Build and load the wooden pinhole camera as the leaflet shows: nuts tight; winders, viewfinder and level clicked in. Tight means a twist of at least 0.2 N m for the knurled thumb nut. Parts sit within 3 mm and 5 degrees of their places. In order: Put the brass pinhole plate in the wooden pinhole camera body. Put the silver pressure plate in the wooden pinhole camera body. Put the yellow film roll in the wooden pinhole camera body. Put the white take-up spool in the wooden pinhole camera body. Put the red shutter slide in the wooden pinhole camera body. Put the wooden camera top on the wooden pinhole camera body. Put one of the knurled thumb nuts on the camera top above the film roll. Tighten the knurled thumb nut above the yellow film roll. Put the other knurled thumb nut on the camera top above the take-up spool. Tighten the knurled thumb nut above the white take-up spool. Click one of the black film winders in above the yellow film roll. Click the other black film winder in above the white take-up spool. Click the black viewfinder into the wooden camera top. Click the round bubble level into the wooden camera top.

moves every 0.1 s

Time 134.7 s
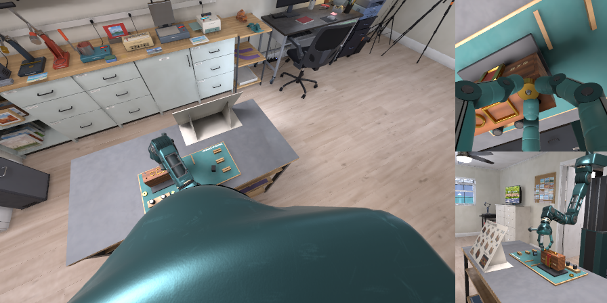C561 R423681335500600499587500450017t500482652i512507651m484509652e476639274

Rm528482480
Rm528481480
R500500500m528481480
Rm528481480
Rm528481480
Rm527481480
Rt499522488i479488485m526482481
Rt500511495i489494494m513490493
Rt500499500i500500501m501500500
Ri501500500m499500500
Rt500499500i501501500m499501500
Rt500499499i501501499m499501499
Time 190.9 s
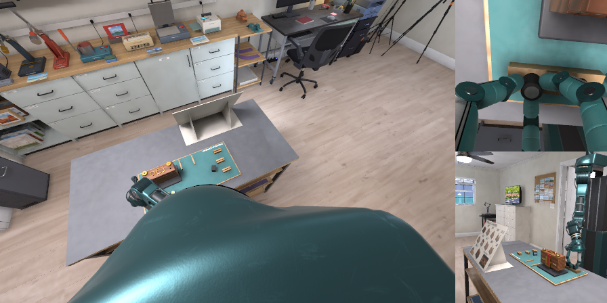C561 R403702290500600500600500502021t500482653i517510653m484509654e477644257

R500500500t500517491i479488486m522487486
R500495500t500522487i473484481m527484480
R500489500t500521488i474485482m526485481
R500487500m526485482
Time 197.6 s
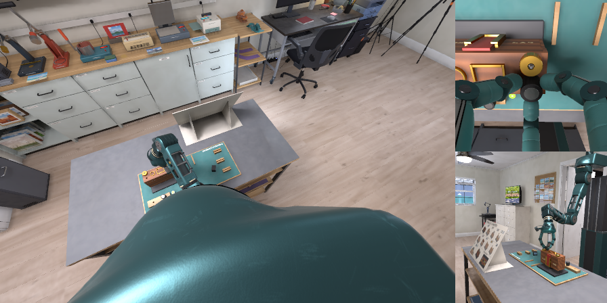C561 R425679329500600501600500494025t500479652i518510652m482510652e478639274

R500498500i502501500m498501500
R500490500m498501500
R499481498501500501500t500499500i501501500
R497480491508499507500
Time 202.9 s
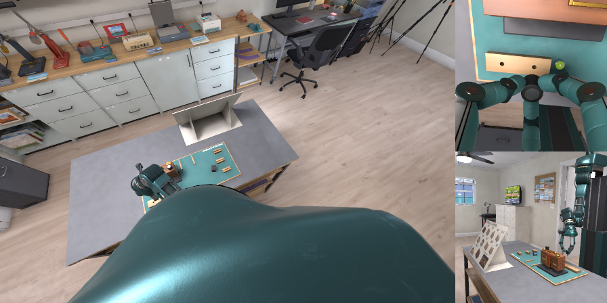C561 R414680299493600504600507501018t500484652i515509652m484509653e483645256

R477468522504503506500t500516492i481489489m521487487
R471480529502504503500i482490490m520488488
R469492532497503496500m520488488
R471499530494503491500m520487488
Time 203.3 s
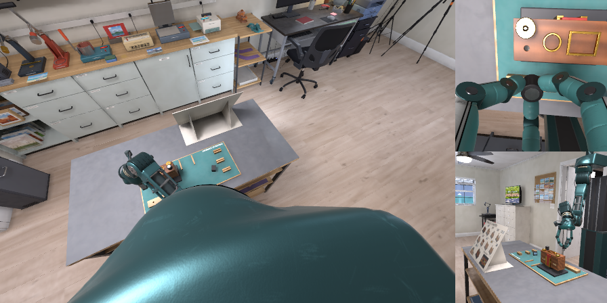C561 R403671309490599507599510497018t500484652i515509652m484509653e473641266

R479501522493503490500t500517491i479488487m523486486
R489501512494502492500t500519489i477487485m525485483
R497500504t500521488i475486483m527483481
R500499500t500519490i478487486m524485484
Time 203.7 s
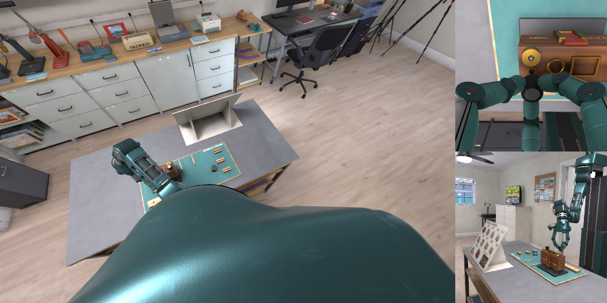C561 R398671315502600498600498494018t500484652i515509652m484509653e463634274

Rt500515493i482490490m520487488
Rm520487488
Rm520487488
R499503501m520487488
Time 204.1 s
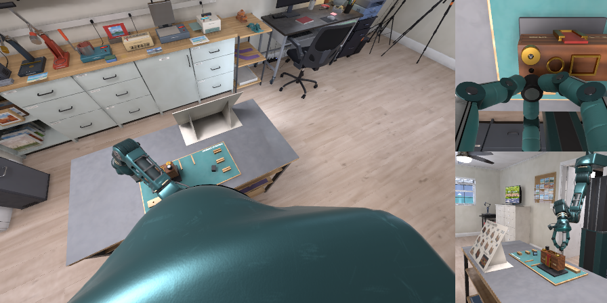C561 R397671315501600499600499494018t500484652i515509652m484509653e462634274

R500505500
R501505499
R501505499
R500505500m520487488
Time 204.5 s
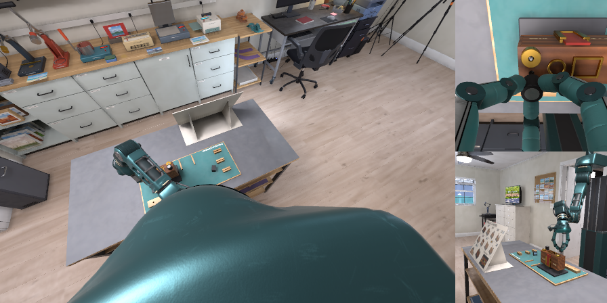C561 R398673315501600499600499494018t500484652i515509652m484509653e463634274

R500506500m520487488
R500506500m520487488
R500506500m520487488
R500505500m520487488
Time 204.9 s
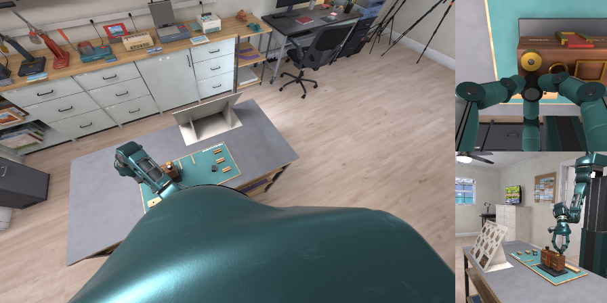C561 R398676315501600499600499494018t500484652i515509652m484509653e463635273

R500505500m520487488
R500505500m520487488
R500506500m520487488
R500506500m520487488
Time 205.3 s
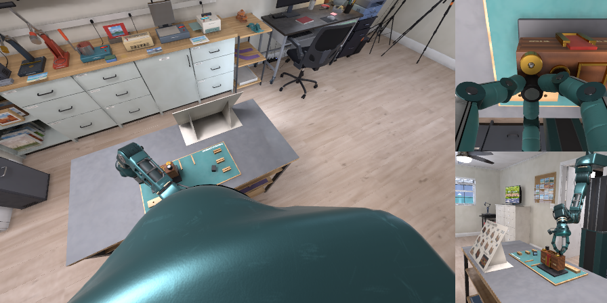C561 R397678315501600499600499494018t500484652i515509652m484509653e463635273

R500506499m520487488
R500505500m520487488
R500507500500500499500t500517491i479489488m522485486
R500509500t500519489i477487485m524484483
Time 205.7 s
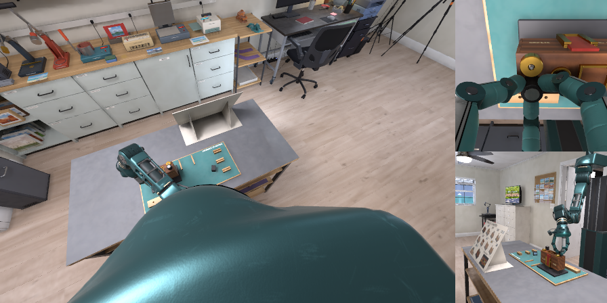C560 R397679315501600499600499494018t500484652i515509652m484509653e463635273

R500511499t500521488i475486483m527483481
R501513499m527483482
R498501501500500500500i475486484m526483482
Ri475486483
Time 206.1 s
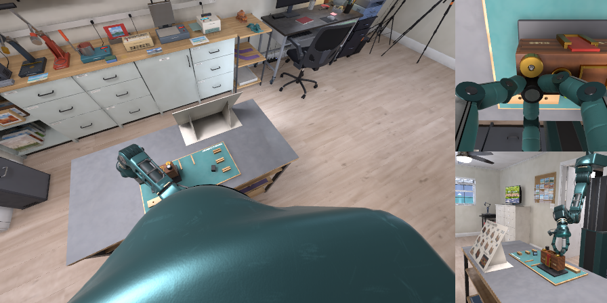C560 R396679316501600500600499494017t500484652i515509652m484509652e462635274

hold
R499501501
hold
hold
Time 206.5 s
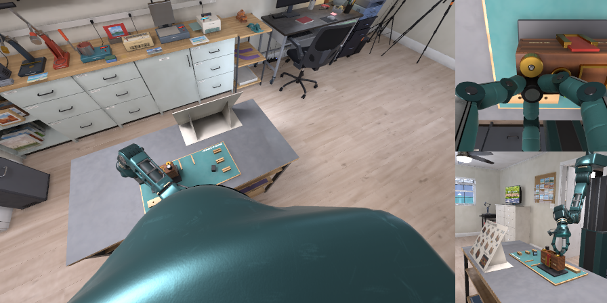C560 R397679315501600499600499494017t500485652i515509652m484509652e463635273

Rt500520489i476486484m526485483
Rt500510496i488493494m513492494
R498500501t500499500i499500500m501500500
Ri501500500m499500500
Rt500498500i501501500m499501500
Ri501501499m499501499
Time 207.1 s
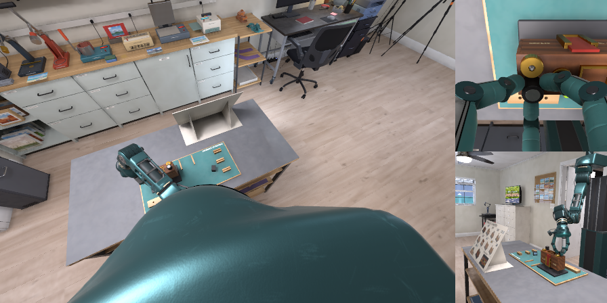C561 R397679315501600499600499494023t500483652i517510652m482511653e463635273

Rt500497499i502501499m498501499
Rt500496499i503502499m498501499
Rt500497500m498501500
R501498500i501500500
